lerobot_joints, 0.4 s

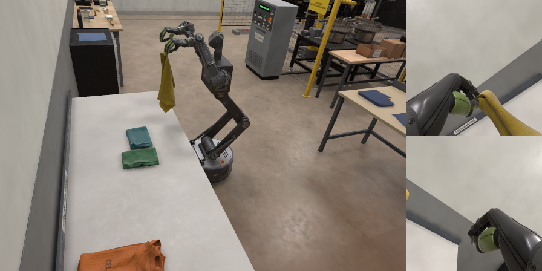R joints 143 12 -88 90 66 -89 79, 478 23 1384, 64 -2 -77, 77 -4 64, 0, tips 12 43 121, 21 51 125, 4 51 125, -13 51 122, -27 53 109. L joints 125 55 -67 104 67 -82 44, 489 254 1382, 64 -3 -77, -77 4 -64, 0, tips 14 -43 122, 22 -59 126, 4 -56 124, -12 -51 122, -28 -53 109. Torso joints 386. Base. Camera 870 2022 2001, -30 -76 -58, -95 31 8
{"right_j1.pos": 143.1, "right_j2.pos": 12.3, "right_j3.pos": -88.1, "right_j4.pos": 89.9, "right_j5.pos": 66.2, "right_j6.pos": -89.0, "right_j7.pos": 78.8, "right_grip.pos": 0, "right_thumb_x.pos": 12.4, "right_thumb_y.pos": 43.4, "right_thumb_z.pos": 121.2, "right_index_x.pos": 21.1, "right_index_y.pos": 51.0, "right_index_z.pos": 125.1, "right_middle_x.pos": 3.8, "right_middle_y.pos": 50.8, "right_middle_z.pos": 125.5, "right_ring_x.pos": -12.7, "right_ring_y.pos": 51.1, "right_ring_z.pos": 121.9, "right_little_x.pos": -27.5, "right_little_y.pos": 52.7, "right_little_z.pos": 109.2, "left_j1.pos": 125.4, "left_j2.pos": 55.5, "left_j3.pos": -66.8, "left_j4.pos": 104.2, "left_j5.pos": 67.0, "left_j6.pos": -81.9, "left_j7.pos": 44.4, "left_grip.pos": 0, "left_thumb_x.pos": 14.3, "left_thumb_y.pos": -42.7, "left_thumb_z.pos": 122.0, "left_index_x.pos": 22.0, "left_index_y.pos": -59.3, "left_index_z.pos": 126.0, "left_middle_x.pos": 3.6, "left_middle_y.pos": -56.4, "left_middle_z.pos": 124.5, "left_ring_x.pos": -12.4, "left_ring_y.pos": -51.5, "left_ring_z.pos": 121.8, "left_little_x.pos": -27.6, "left_little_y.pos": -53.2, "left_little_z.pos": 109.4, "t1.pos": 386.1, "forward.pos": 0.0, "left.pos": 0.0, "turn_left.pos": 0.0}

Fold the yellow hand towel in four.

{"right_j1.pos": 143.1, "right_j2.pos": 12.3, "right_j3.pos": -88.1, "right_j4.pos": 89.9, "right_j5.pos": 66.2, "right_j6.pos": -89.0, "right_j7.pos": 78.8, "right_grip.pos": 0, "right_thumb_x.pos": 11.5, "right_thumb_y.pos": 43.3, "right_thumb_z.pos": 121.3, "right_index_x.pos": 20.9, "right_index_y.pos": 49.3, "right_index_z.pos": 124.5, "right_middle_x.pos": 3.2, "right_middle_y.pos": 49.6, "right_middle_z.pos": 125.3, "right_ring_x.pos": -12.7, "right_ring_y.pos": 51.2, "right_ring_z.pos": 122.0, "right_little_x.pos": -27.6, "right_little_y.pos": 52.5, "right_little_z.pos": 109.5, "left_j1.pos": 125.4, "left_j2.pos": 55.5, "left_j3.pos": -66.8, "left_j4.pos": 104.2, "left_j5.pos": 67.0, "left_j6.pos": -81.9, "left_j7.pos": 44.4, "left_grip.pos": 0, "left_thumb_x.pos": 17.6, "left_thumb_y.pos": -58.8, "left_thumb_z.pos": 115.0, "left_index_x.pos": 20.4, "left_index_y.pos": -44.5, "left_index_z.pos": 120.3, "left_middle_x.pos": 4.1, "left_middle_y.pos": -51.4, "left_middle_z.pos": 122.1, "left_ring_x.pos": -12.4, "left_ring_y.pos": -52.2, "left_ring_z.pos": 121.8, "left_little_x.pos": -27.6, "left_little_y.pos": -53.1, "left_little_z.pos": 109.4, "t1.pos": 386.1, "forward.pos": 0.0, "left.pos": 0.0, "turn_left.pos": 0.0}
